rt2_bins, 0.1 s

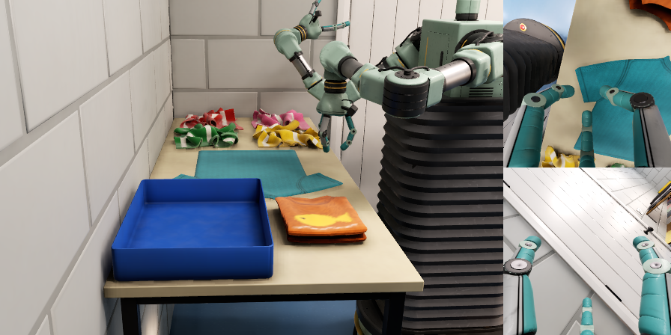R 330 -487 440, -78 -52 36, -40 -3 -92, 142, tips 0 -82 147, 71 41 147, -71 41 147. L 442 167 117, 0 0 -100, 65 76 0, 45, tips 0 30 147, 26 -15 147, -26 -15 146. Base. Camera 751 1538 506, -6 -95 -31, -100 6 1

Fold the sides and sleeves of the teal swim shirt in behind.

0 144 152 128 99 158 121 0 128 128 128 128 128 128 128 128 128 128 128 128 128 128 128 174 128 128 128 128 128 128 128 128 128 128 128 128
